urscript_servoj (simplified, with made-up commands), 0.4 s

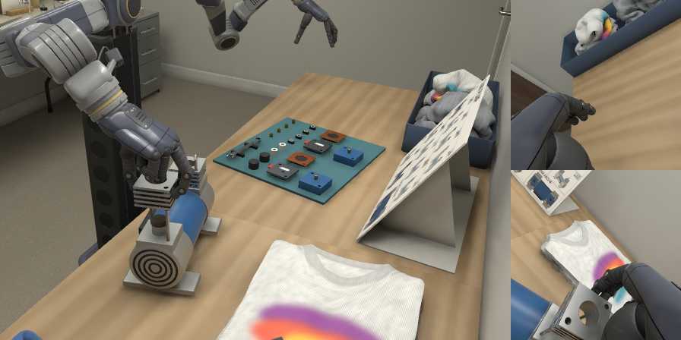R joints 84 85 -70 50 102 -78 -50, 451 -620 1008, 0 2 -100, 97 25 1, 53, tips 15 12 124, 24 79 126, 7 80 125, -10 43 56, -22 42 51. L joints 93 47 -52 116 50 -97 5, 374 446 975, 0 0 -100, -97 -26 0, 96, tips 15 12 123, 21 -106 124, 4 -106 125, -13 -107 122, -28 -104 102. Torso joints 556. Base. Camera 847 -1200 1425, -32 81 -49, 92 40 5
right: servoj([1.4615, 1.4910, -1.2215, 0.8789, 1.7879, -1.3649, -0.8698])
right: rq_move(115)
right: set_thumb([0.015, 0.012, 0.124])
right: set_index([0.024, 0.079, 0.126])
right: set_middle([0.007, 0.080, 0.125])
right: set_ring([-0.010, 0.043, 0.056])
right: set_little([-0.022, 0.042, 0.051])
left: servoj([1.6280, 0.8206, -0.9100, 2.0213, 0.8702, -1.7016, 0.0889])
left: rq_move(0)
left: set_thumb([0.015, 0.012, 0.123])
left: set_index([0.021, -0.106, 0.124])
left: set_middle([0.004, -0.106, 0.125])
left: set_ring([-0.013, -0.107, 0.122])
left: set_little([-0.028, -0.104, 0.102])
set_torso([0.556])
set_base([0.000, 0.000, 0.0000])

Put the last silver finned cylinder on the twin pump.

right: servoj([1.4636, 1.4754, -1.2243, 0.8848, 1.7790, -1.3539, -0.8738])
right: rq_move(155)
right: set_thumb([0.016, 0.036, 0.121])
right: set_index([0.023, 0.068, 0.124])
right: set_middle([0.006, 0.068, 0.123])
